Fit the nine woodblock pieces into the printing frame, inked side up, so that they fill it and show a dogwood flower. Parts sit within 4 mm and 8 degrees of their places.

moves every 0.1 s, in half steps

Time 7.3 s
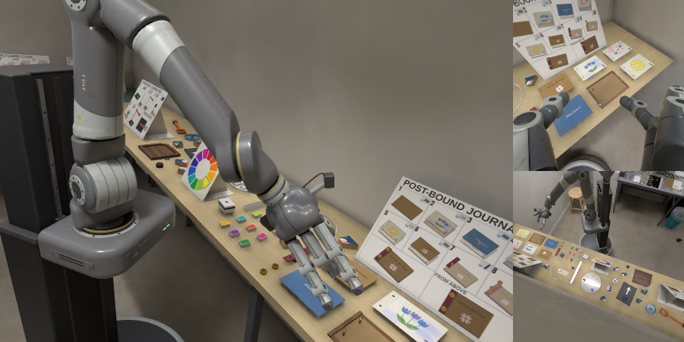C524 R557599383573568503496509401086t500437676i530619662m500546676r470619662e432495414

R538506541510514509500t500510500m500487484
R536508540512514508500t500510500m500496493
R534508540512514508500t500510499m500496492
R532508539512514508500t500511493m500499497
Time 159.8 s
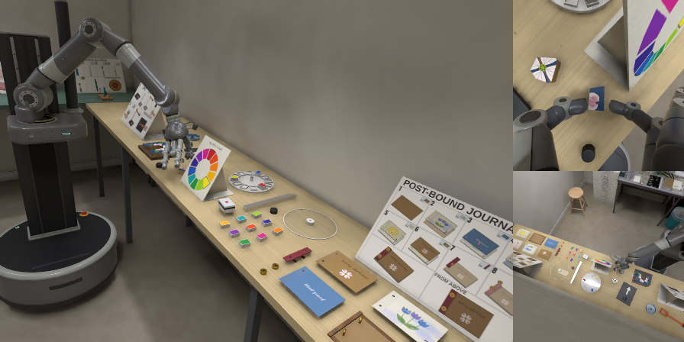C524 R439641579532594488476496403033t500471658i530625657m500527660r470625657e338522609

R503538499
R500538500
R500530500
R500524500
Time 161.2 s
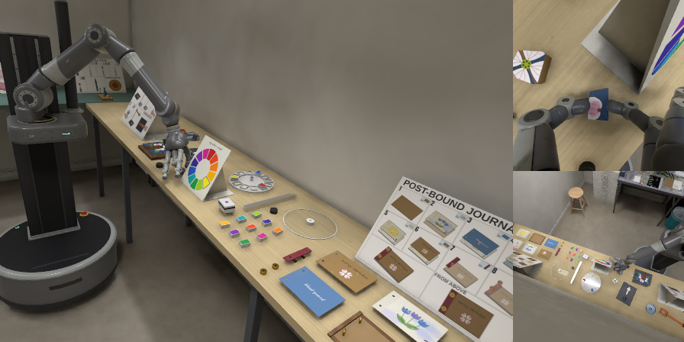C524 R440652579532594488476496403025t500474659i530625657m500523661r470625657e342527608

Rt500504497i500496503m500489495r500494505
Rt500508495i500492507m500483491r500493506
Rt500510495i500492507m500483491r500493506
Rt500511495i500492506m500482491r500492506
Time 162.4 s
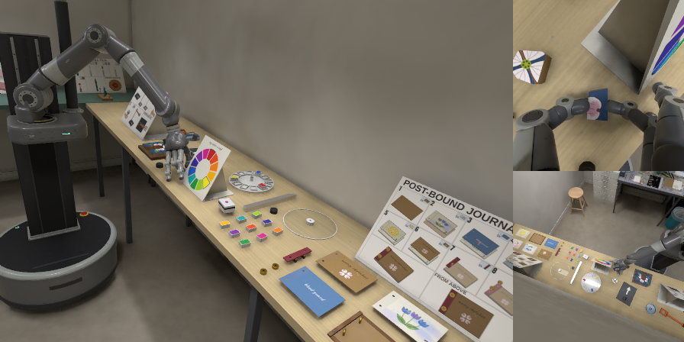C524 R440652579532594488476496403025t500474658i530599674m500523660r470600674e342527608

Ri500495502r500494503
Re498496479
Re497492461
Re498492458
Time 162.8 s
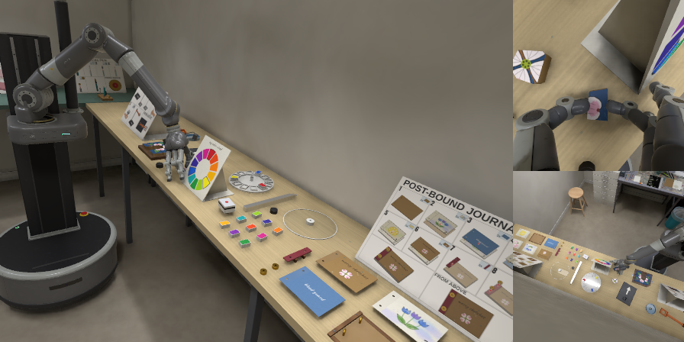C524 R440652579532594488476496403025t500474658i530595676m500523660r470597675e342526604

Re498492460
Re498494460
Re498496460
Re498498460
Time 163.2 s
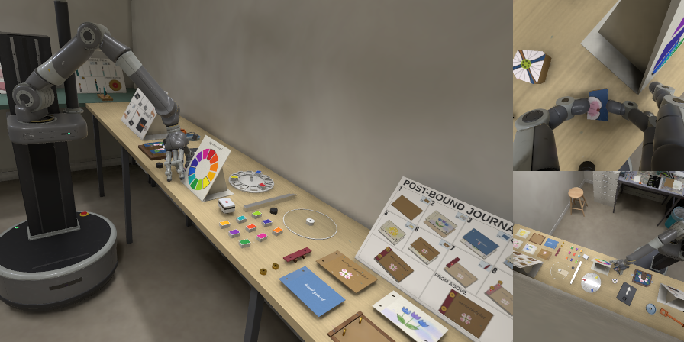C524 R440652579532594488476496403025t500474658i530595676m500523660r470597676e341525596

Re498500460
Re498500458
Re498502458
Re498502458
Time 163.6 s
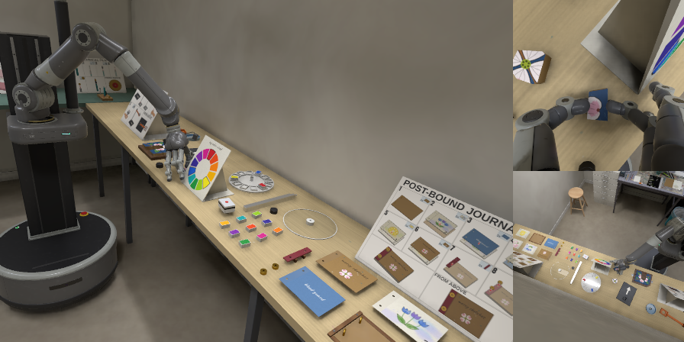C524 R440652579532594488476496403025t500474658i530595676m500523660r470597676e341525588

Re498504458
R500502500e499506456
Re497508455
Re498510453
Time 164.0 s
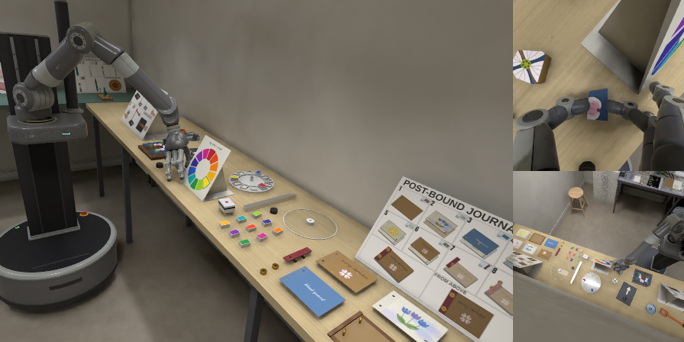C524 R440652579532594488476496403025t500474658i530595676m500523660r470597676e341526579

Re498512451
Re498514451
Re498516451
Re499520449
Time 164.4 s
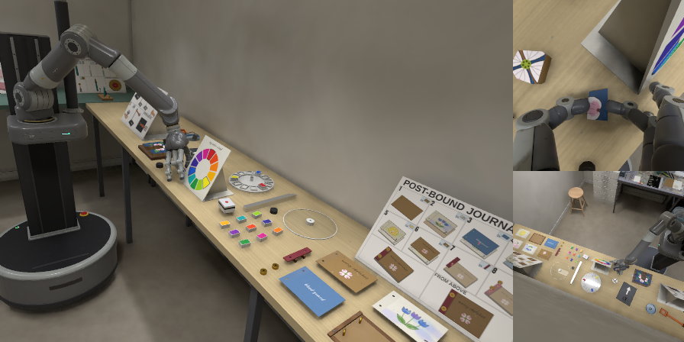C524 R440652579532594488476496403025t500474658i530595676m500523660r470597676e340529568

Re497522449
Re498526447
Re498528447
Re498532447
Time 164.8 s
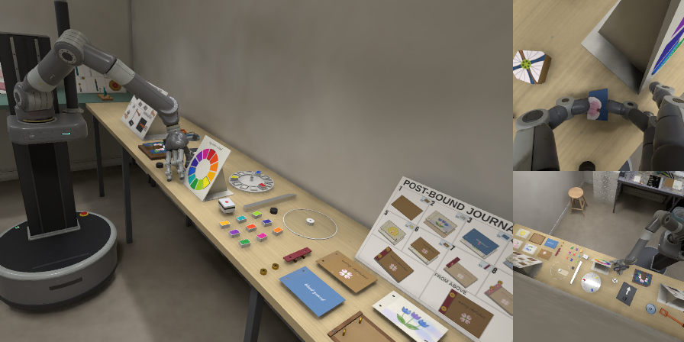C524 R440652579532594488476496403025t500474658i530595676m500523660r470596676e340534557

R499502502e498536447
R500500500e498534453
R500492500e496518472
R500482500
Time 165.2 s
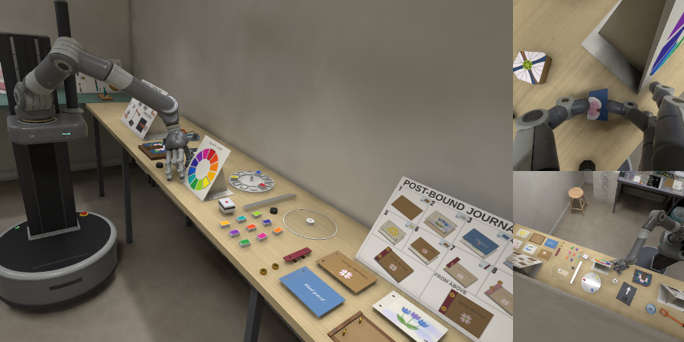C524 R440651579532594488476496403025t500474658i530595676m500523660r470595676e339540549

R499468502
R491458508501502498500
R469454526504508493500
R446456546506516487500
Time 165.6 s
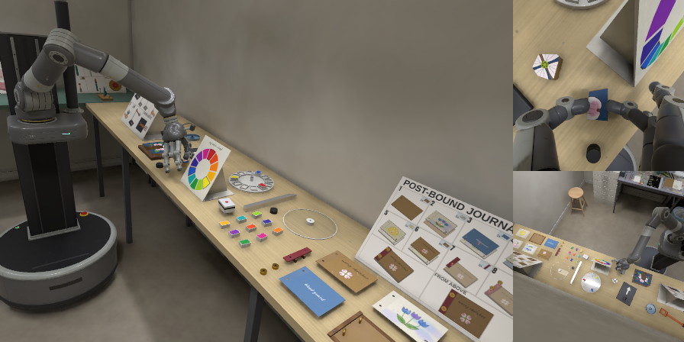C524 R436642583536593488471499404025t500474658i530595676m500523660r470595676e335534549

R429468560510520482500e448438519
R432484558512518481500e453448517
R458496535508512488500
R483498514505506497500
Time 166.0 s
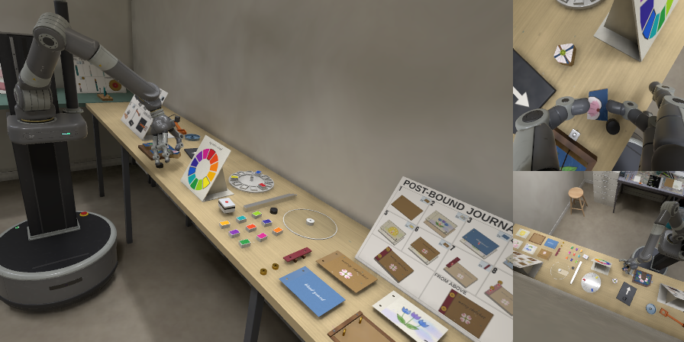C524 R425638593545589489461509408025t500474658i530595676m500523660r470595677e325522554

R494500506504502501500
R492500506503502499500
R491498508503502499500
R491498508503502499500
